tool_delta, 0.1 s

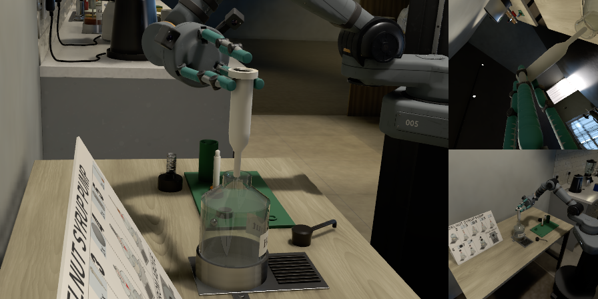R 33 153 863, 44 1 -90, 0 100 1, 35. Base. Camera 467, 2 29 96, 100 -5 0

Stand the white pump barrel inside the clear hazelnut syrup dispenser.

R499533501500500500492 B500500500
